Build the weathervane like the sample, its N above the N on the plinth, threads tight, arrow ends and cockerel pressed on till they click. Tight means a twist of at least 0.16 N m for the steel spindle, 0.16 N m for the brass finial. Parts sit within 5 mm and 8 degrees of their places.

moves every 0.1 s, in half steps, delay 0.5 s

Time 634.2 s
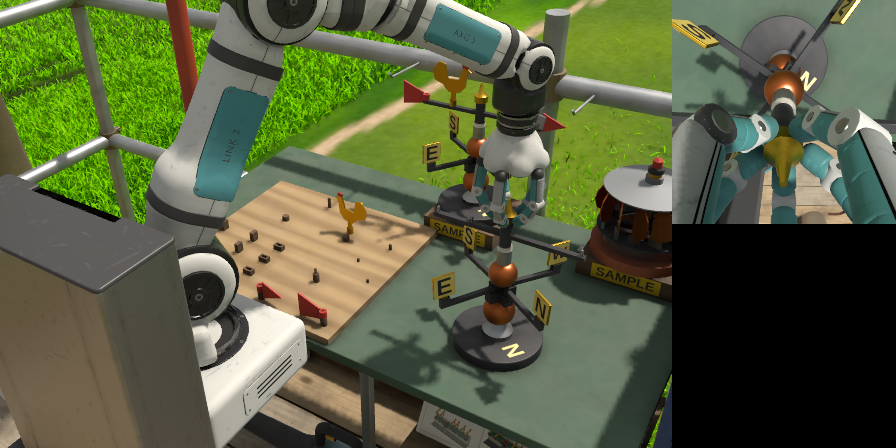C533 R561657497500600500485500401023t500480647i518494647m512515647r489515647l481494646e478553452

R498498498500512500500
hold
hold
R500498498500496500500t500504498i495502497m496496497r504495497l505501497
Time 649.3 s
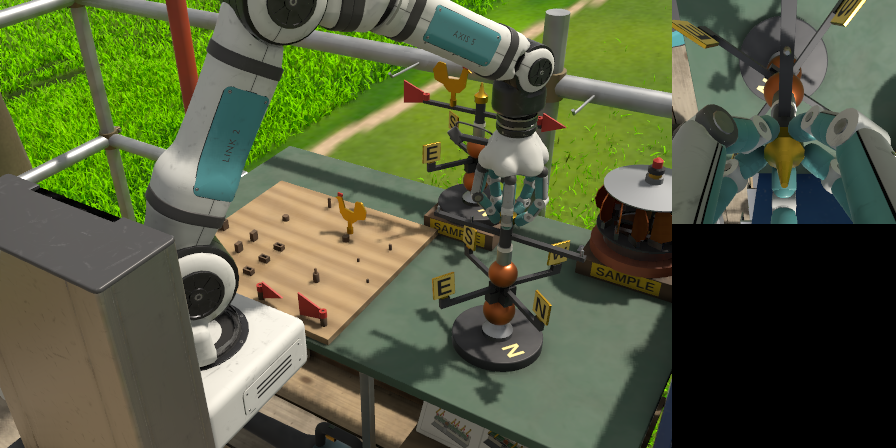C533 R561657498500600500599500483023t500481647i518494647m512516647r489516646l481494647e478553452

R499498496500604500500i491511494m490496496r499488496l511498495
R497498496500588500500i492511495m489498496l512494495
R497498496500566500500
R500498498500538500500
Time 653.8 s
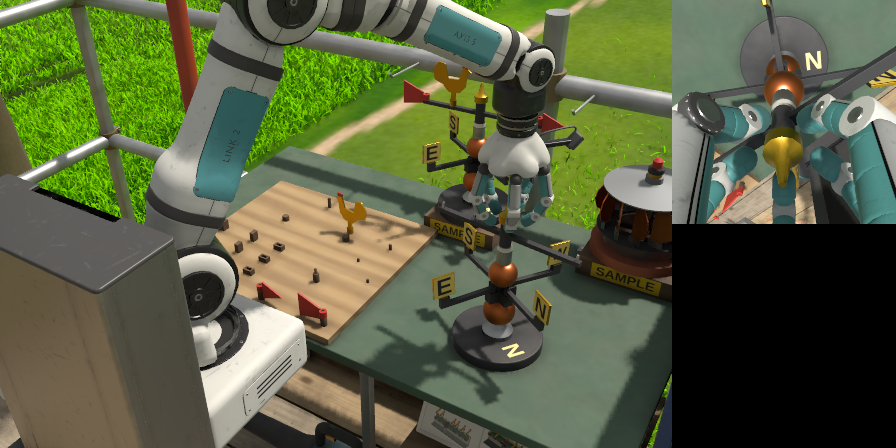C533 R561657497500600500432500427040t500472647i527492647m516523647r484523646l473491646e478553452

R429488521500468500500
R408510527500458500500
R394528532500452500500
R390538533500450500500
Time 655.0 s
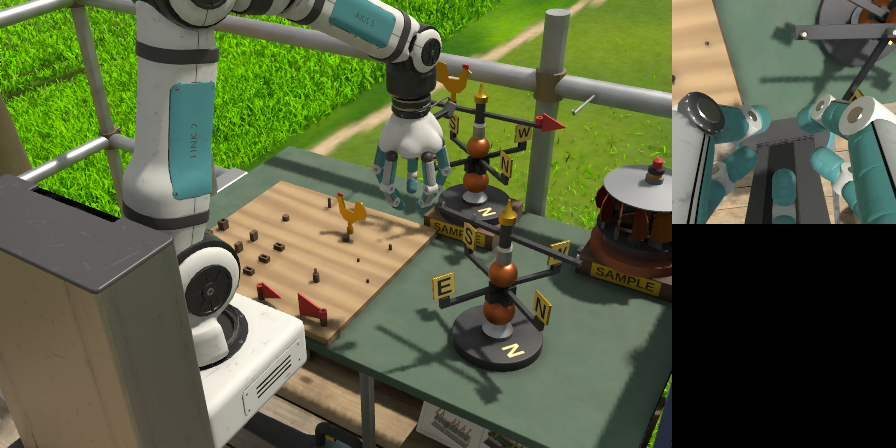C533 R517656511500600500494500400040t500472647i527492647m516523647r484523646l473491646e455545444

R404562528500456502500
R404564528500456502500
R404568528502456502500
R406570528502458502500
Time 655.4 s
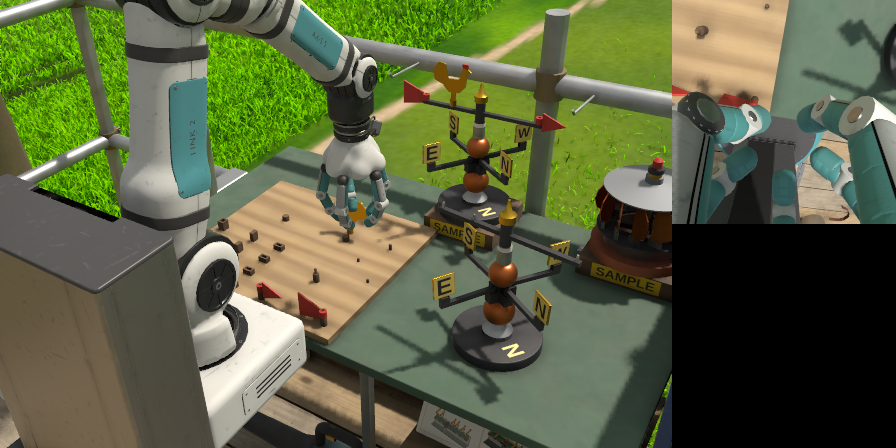C533 R495669518501600500529500404040t500472647i527492647m516523647r484523646l473491646e452545446

R413568526500462502500
R423566524500466502500
R440558518502472502500
R456550513502478502500
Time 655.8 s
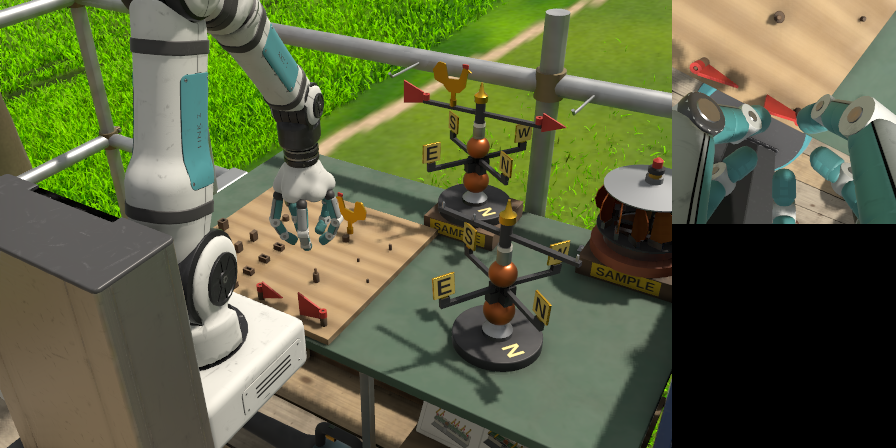C533 R474683524501600500559499419040t500472647i527492647m516523647r484523646l473491646e451547456

R473536508500488502500
R488526502500494502500
R496512499
R500502498
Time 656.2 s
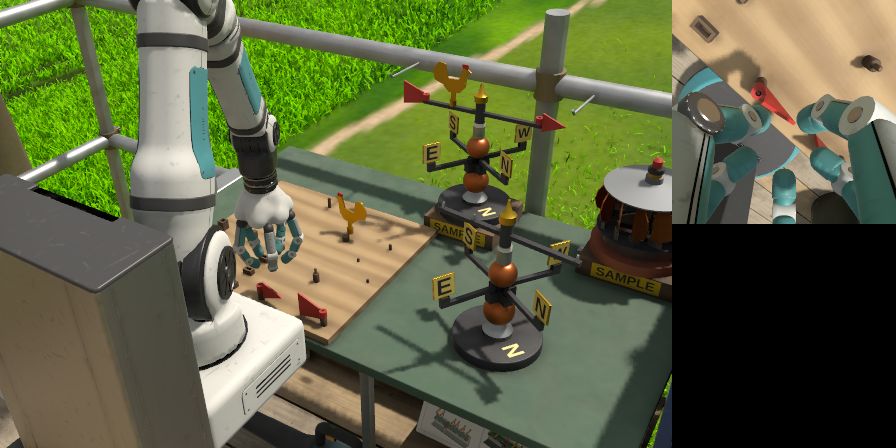C533 R457697529501600500578499437040t500472647i527492647m516523647r484523646l473491646e448551469

hold
hold
hold
hold
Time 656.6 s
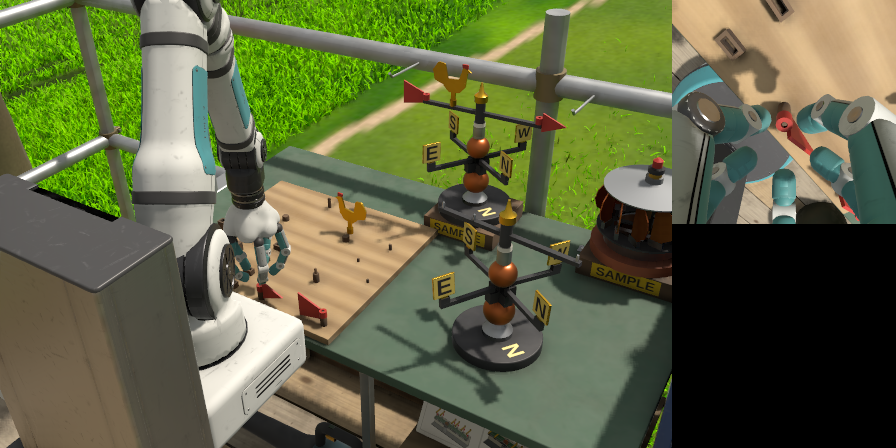C533 R453703530500600500582500443040t500472647i527492647m516523647r484523646l473491646e447554475

R502500498
hold
R502498498
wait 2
R499512496
R499524496
R500530498
R502530498
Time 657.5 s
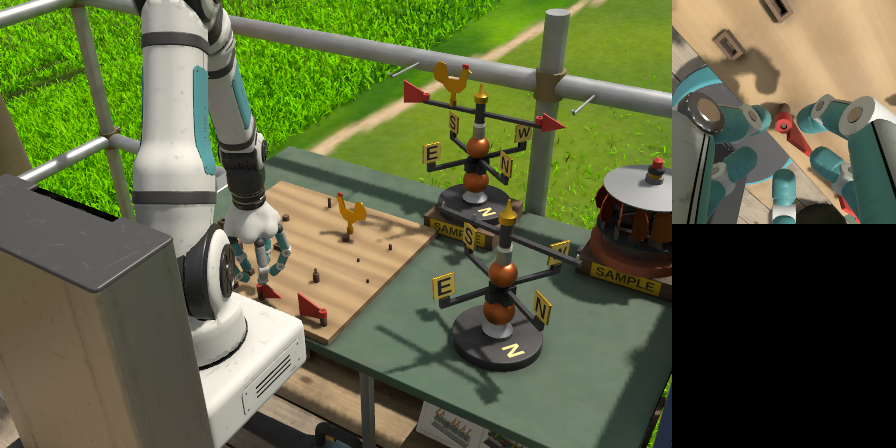C533 R453703531500600500582500443040t500472647i527492647m516523647r484523646l473491646e448554475

R502524498
R500516498
R500508498
hold
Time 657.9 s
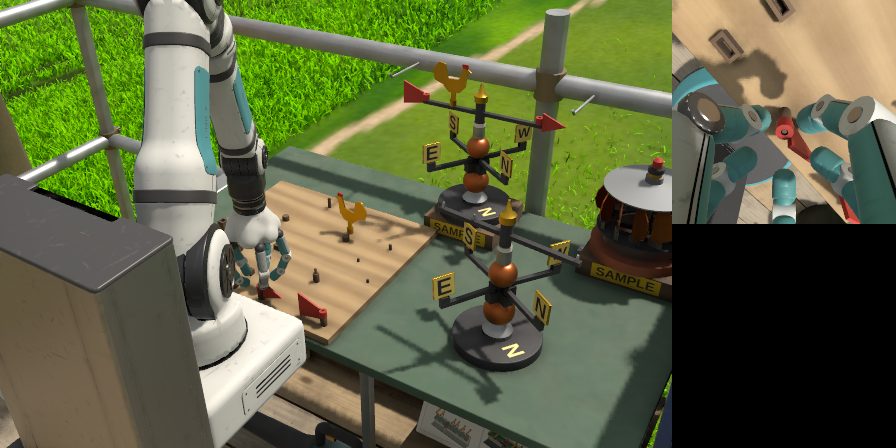C533 R453707530500600500582500443040t500472647i527492647m516523647r484523646l473491646e448555477

hold
hold
Rt500503500i496501500m498497500r502498500l503501500
Rt500505500i495502500m497496500r503496500l504502500
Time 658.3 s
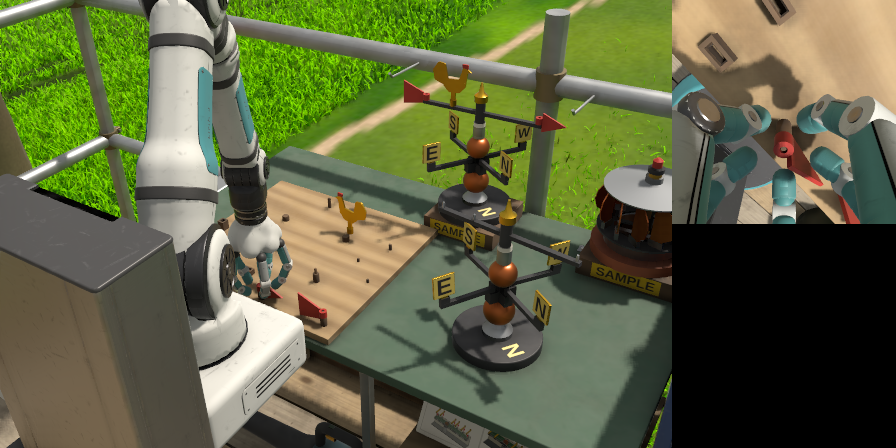C533 R453712531500600500582500443040t500472647i527492647m516523647r484523646l473491646e448559482

Rt500505500i495502500m497496500l505502500
Rt500505500i494502500m497495500r503496500l505502500
Rt500505500i494502500m497495500r503496500l505502500
Rt500505500i494502500m497495500r503496500l505502500
Rt500505500i494502500m496495500r503496500l505502500
Rt500505500i494502500m496495500r503496500l505502500
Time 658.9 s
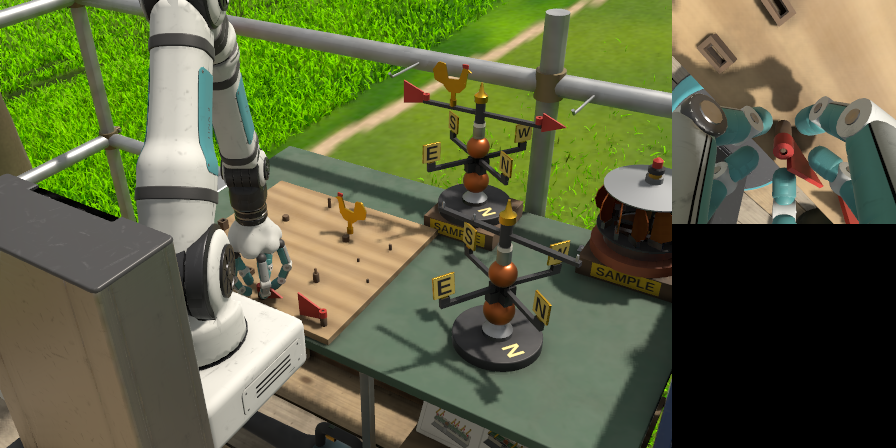C533 R453712531500600500582500443034t500475647i523493647m514520647r485520647l476492647e448559482

Rt500505500i494502499m496495499r503496500l505502500
Rt500505500i493502499m496495499r503496500l506502500
Rt500505500i498500499m499499499r500499499l506502499
Rt500502499i496501498m497497498r502497498l503501498
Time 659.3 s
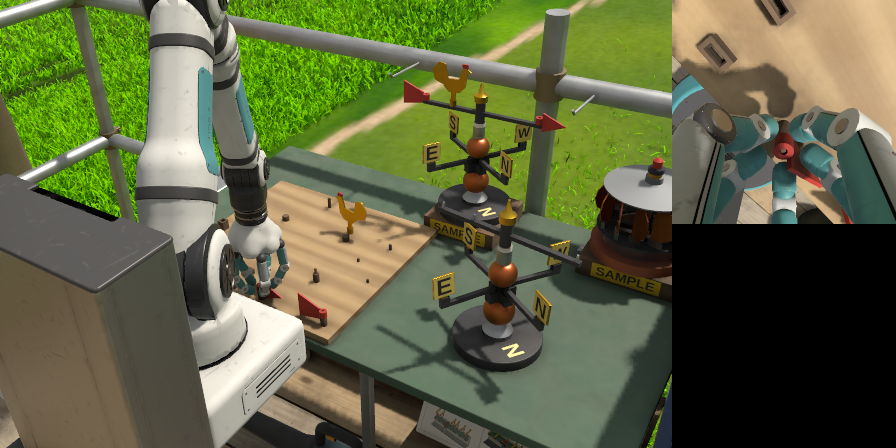C533 R453712531500600500582500443024t500480647i518495647m511515647r488517647l481494647e448558482

Rt500505496i490503494m494492494r506493495l509502494
R501500496t500509494i485505491m490487491r509489493l514504491
Rt500507496i488504493m492489493r507492495l511503494
Rm492491493
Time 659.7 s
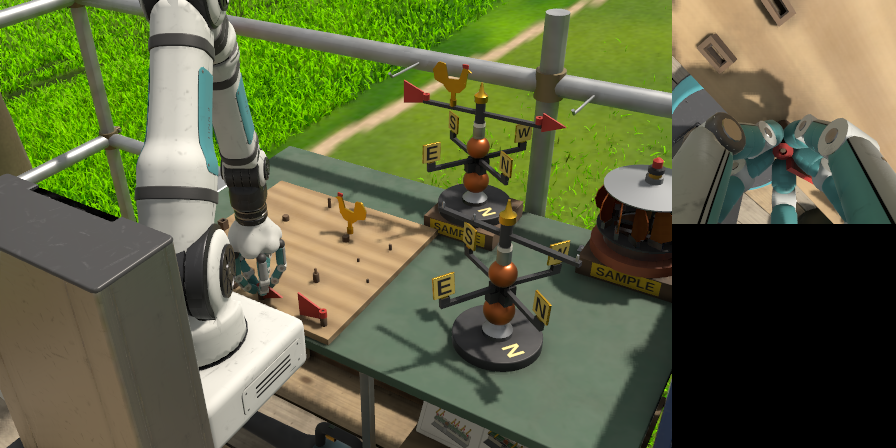C533 R453712531500600500582500443013t500486647i512496648m508511648r490513648l486496648e448558482

Rt500507496i488504492m492490493r507493495l511503493
Rt500508496i487504492l512503493
Rt500509495i485505491m491489492r508491494l513504492
R499490496t500510494i484506490m490487490r509490492l515504491
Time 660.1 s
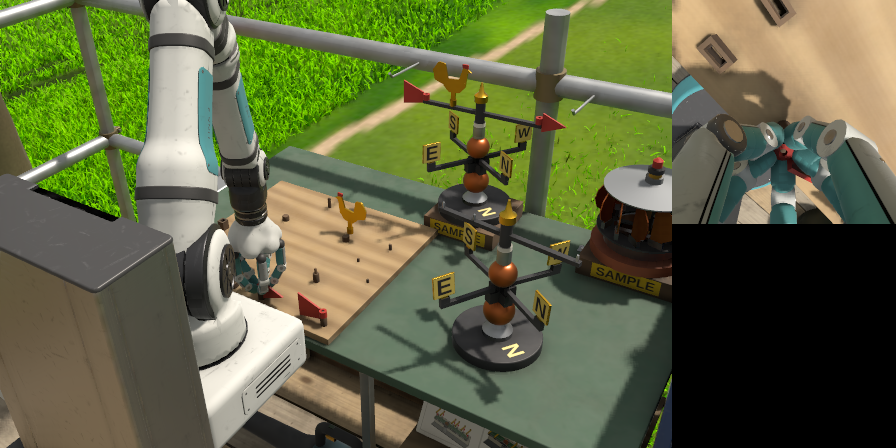C533 R453712531500600500582500443010t500487646i511497647m508510647r491511646l488496646e448559482

R499476496
R501456496r509491493
R501436496
R513424493
R534422485500502500500t500509495i486505491m491489492r508492494l513503492
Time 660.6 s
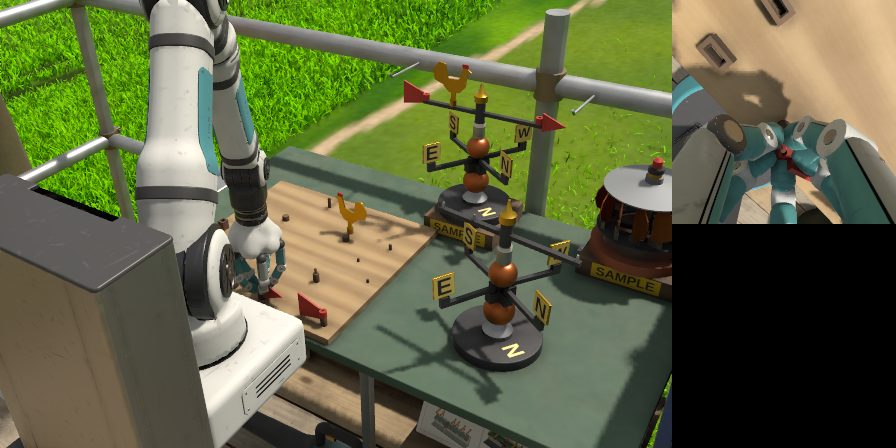C533 R453712531500600500582500443010t500487646i511496647m508509647r492510646l488496646e448558482

R558424474t500507496i487504492m491490493r507493495l512502493
R579426465500502498500t500509495i485505491m490489491r508492494l513503492
R592430461500504498500i484505490m489487490r509490493l515503491
R597436456
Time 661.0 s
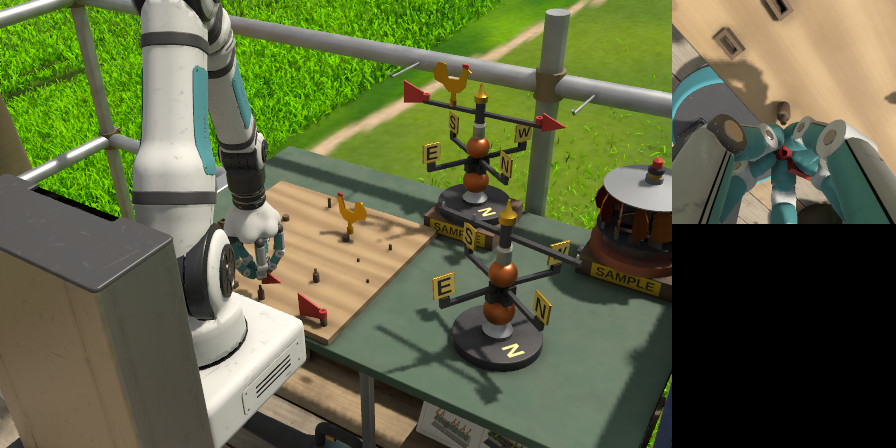C533 R454699530500600500582500443009t500488646i511497647m508509646r492511646l488496646e448552471

R599442455498502500500m490487490
R601446455498504500500
R603448454500504498500
R603450454
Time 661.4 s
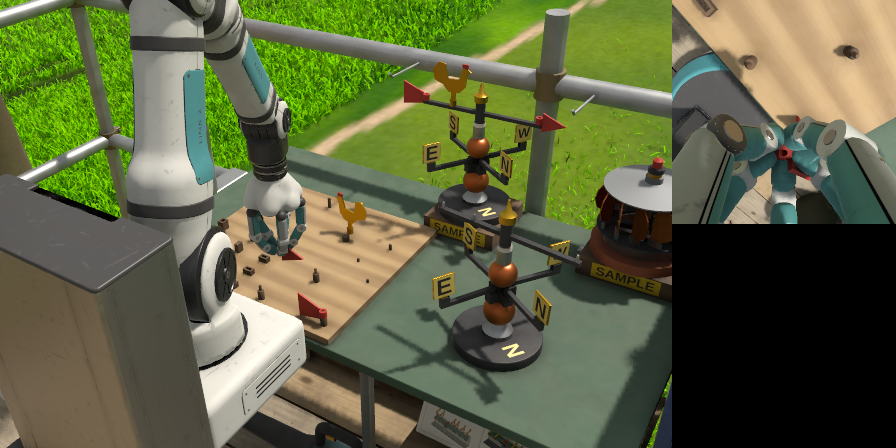C533 R467684525500600501581500441010t500488646i511497647m508510647r492511646l488496646e449547458

R605454454500502498500
R607456454500504498500
R609458453498504498500
R609458453
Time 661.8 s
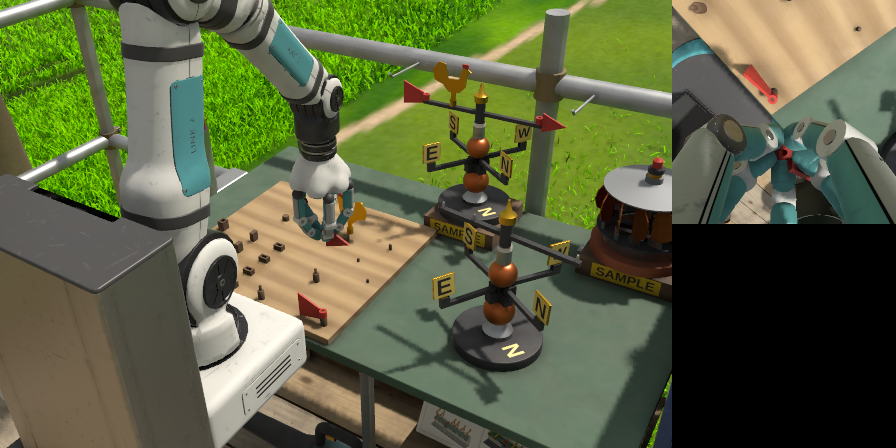C533 R492670514499600501579501439009t500488646i511496647m508509646r492511646l488496646e450544444

R609460453500502498500
R608464451500504498500
R608466451i484506490r510491493
R609468453498504498500
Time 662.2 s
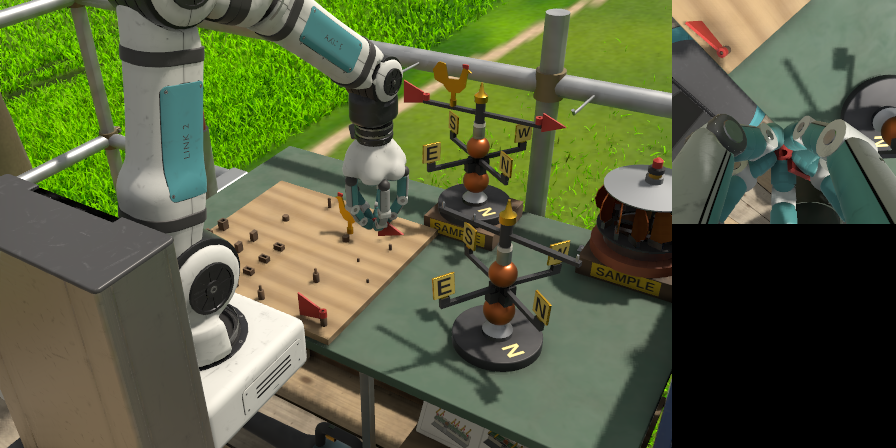C533 R514660505500600501578501437009t500488646i511496647m508509646r492511646l488496646e452544442

R609472453
R610474451500504500500
R610478451
R608484451500504498500
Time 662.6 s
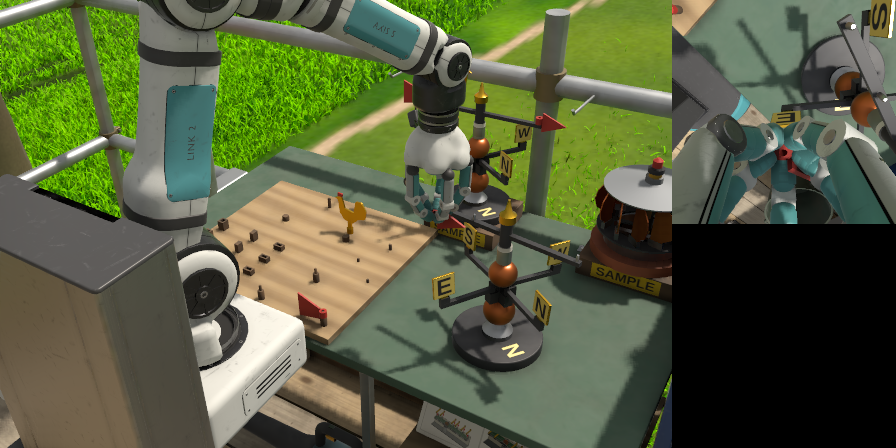C533 R538652495500600501577501436009t500488646i511496647m508509646r492511646l488496646e460546444

R601496455
R588506459500502498500
R567522470500502498500
R541536479
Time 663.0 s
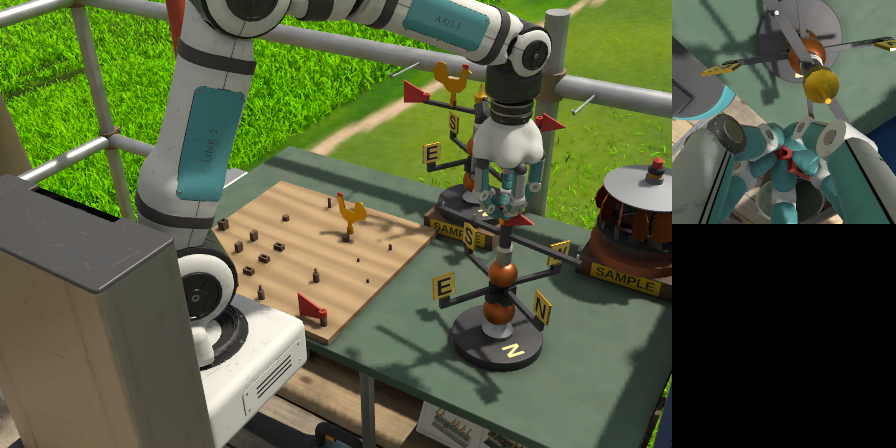C533 R562646485499600500575501434009t500488646i511497647m508509647r492511646l488496646e474550446

R516540490
R504532497
R498518500
R496508499
